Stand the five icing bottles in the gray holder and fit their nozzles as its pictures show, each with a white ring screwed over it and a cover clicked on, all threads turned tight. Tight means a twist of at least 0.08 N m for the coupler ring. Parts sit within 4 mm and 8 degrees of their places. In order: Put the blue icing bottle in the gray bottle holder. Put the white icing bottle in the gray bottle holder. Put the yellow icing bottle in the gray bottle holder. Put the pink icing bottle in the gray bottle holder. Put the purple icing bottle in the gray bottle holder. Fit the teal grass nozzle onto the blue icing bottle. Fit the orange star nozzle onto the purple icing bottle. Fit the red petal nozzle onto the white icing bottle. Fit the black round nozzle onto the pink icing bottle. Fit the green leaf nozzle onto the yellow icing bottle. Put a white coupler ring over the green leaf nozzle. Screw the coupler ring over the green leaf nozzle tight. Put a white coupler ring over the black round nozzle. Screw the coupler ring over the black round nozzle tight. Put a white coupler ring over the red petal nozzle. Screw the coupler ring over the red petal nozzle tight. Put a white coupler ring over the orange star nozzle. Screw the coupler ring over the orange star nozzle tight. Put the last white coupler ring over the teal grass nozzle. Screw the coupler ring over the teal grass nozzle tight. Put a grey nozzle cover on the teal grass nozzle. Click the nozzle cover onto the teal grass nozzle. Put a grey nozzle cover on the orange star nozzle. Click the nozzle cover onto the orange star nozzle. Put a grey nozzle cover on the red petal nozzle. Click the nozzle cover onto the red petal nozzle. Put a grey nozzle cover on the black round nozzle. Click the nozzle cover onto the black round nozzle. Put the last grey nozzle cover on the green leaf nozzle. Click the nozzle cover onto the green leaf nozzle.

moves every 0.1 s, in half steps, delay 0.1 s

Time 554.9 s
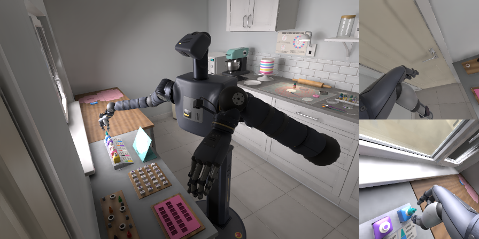C526 R342678597500600500408500538018t515523625i515570626m507543565r490541558l478539553e444624587 L511597356500600500568500574096t515512623i521394624m504394625r487393622l472396602e596591371

R522476433500474500500m499500506r500500507e526494516
R529496414500474500500m499500505l500500502e527506508
R532506402500472500500m500500502e524510504
R533510399500472500500m500500502l500500502e519510502
R533510399498474499500m500501502e513508499
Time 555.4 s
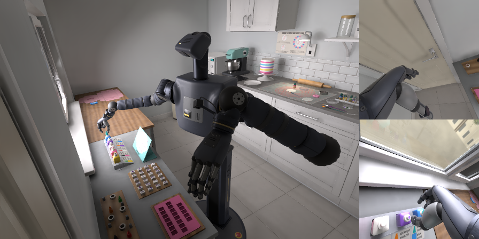C526 R348674578499600501401499516021t515522625i515572626m506543573r490540565l478539557e451623590 L511597356500600500568500574096t515512623i521394624m504394625r487393622l472396602e596591371

R533510399498474499500l500500502
R533512399498474499500
R532512401498474499500
R532510401500474500500l501500501
R533510399500472500500e485500495
